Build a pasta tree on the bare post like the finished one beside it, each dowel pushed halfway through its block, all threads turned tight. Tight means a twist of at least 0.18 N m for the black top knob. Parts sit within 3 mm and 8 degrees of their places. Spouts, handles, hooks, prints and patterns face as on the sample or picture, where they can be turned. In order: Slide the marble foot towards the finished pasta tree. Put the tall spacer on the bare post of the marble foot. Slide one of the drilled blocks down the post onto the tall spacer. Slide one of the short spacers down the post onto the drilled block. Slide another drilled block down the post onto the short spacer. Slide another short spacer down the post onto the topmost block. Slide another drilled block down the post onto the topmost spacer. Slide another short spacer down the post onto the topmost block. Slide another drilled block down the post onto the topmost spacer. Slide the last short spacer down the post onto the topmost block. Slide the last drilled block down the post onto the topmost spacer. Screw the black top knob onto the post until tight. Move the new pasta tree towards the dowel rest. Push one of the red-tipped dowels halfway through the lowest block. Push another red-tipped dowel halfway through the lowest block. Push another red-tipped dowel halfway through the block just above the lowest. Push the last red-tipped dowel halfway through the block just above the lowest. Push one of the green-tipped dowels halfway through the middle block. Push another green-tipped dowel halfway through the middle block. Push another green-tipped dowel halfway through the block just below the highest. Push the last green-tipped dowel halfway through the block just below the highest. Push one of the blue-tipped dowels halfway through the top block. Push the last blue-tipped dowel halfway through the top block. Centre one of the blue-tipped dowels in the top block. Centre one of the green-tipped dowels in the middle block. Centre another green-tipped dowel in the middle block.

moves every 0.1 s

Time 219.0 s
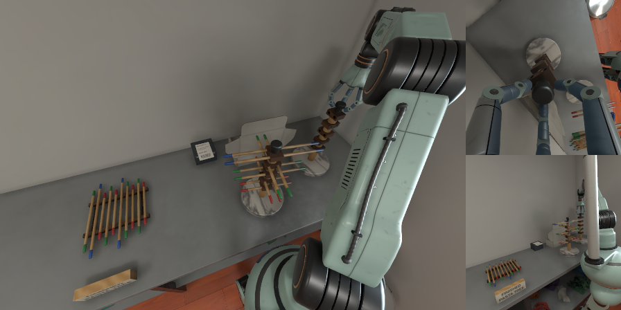C550 R606602397500600499437500423042t500470647i525515647m475515647e570537318 E478550

hold
Rt500505500i496498500m504497500
Rt500505500i496497500m505498500
Rt500500499i496497500m501500500
Rt500502499i498499499m503498499
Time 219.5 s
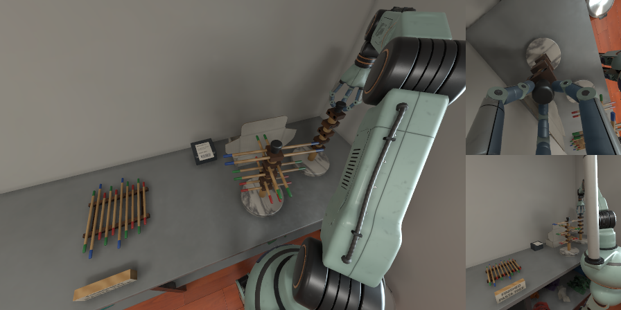C550 R606602397500600499436500423034t500474647i521512647m478513647e570537318 E478550

Rt500507497i493496496m508495496
Rt500510497i491495495m511493495
hold
Rt500508497
R500500500
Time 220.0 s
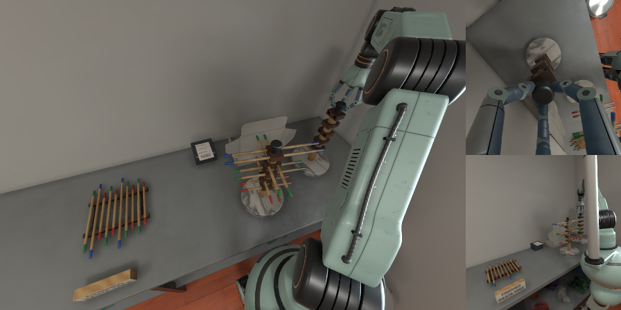C550 R606603397500600499436500423032t500476646i520512646m479512647e570537318 E478550

hold
hold
R500500500500521500500
R500500500500542500500
R500500500500551500500t500508497i490495496m511493495
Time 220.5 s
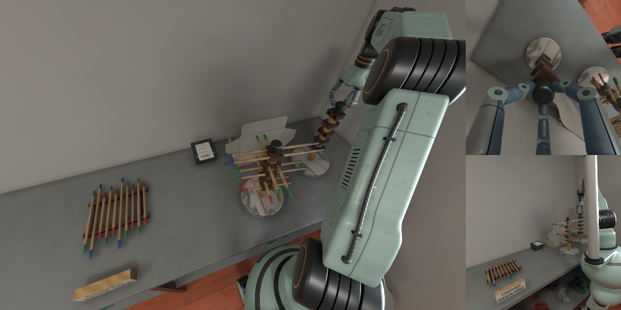C550 R606603397500600500411500454032t500476646i520512646m479512647e570536318 E478550

R500500500500551500500t500509496i489494495m512492494
R500500500500551500500t500510496i487493494m513491493
R500500500500551500500t500511496m514490493
R500500500500551501500
R500500500500551501500
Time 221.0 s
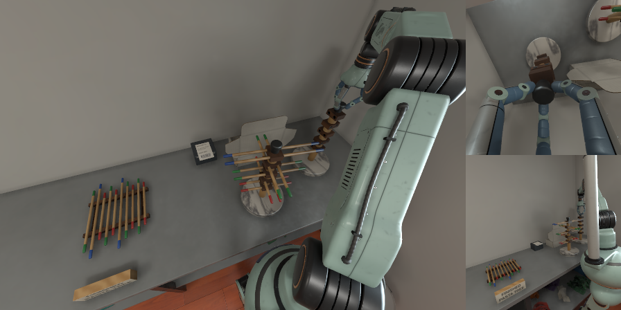C550 R606603397500600500411500546031t500477646i520512646m479512646e570536318 E478550

R500500500500551500500
R500500500500551500500
R500500500500551501500
R500500500500551501500
R500500500500552500500
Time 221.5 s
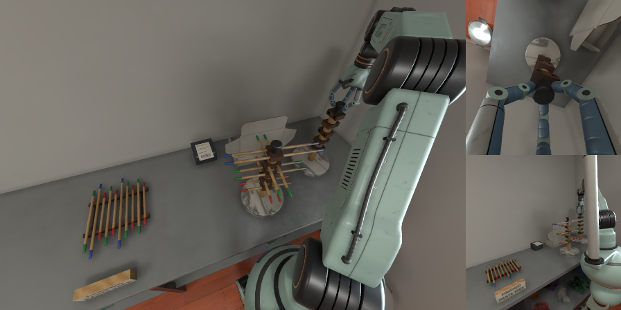C550 R606603397500600500487500599031t500477646i520512646m480512646e570536318 E478550

R500500500500552500500
R500500500500551501500
R500500500500551501500
R500500500500552500500
R500500500500551500500i486494494m513489493
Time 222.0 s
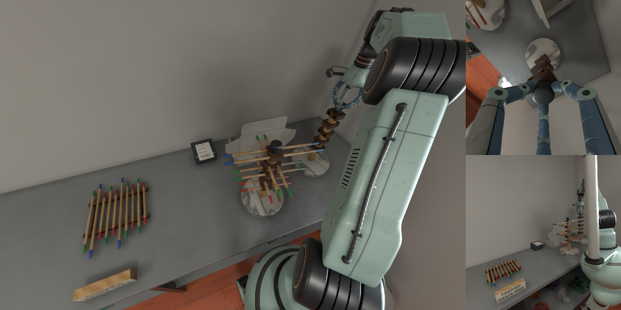C550 R606603397501600500574500567031t500477646i520512646m479512646e570537318 E478550

R500500500500551500500
R501500500500551500500
R501500500500551500500
R500500500501552501500
R500500500501551500500
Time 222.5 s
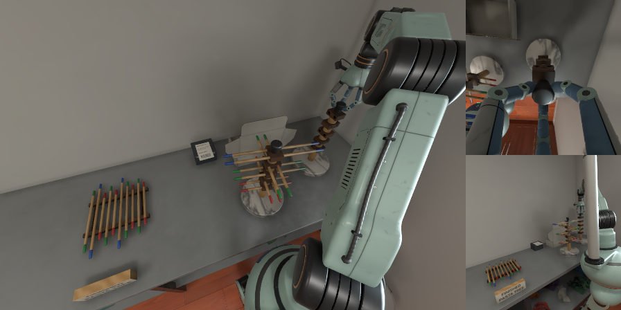C550 R606603398500600500598500478031t500477646i520512646m479512646e570537319 E478550

R500500500500551500500
R500500500500552500500
R500500500500551501500
R500500500500550501500
R500500500500551500500
